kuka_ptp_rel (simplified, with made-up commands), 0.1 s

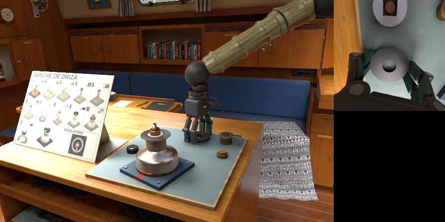R joints 112 43 45 91 -72 -61 -132, 812 -328 25, 0 0 -100, 19 98 0, 85. Torso joints 666. Base. Camera 446 522 435, 48 -82 -32, -87 -49 -5

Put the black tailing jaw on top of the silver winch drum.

PTP_REL {A1 0.78, A2 0.06, A3 -0.01, A4 0.27, A5 0.35, A6 -0.52, A7 0.00}
GRIP(79.3)
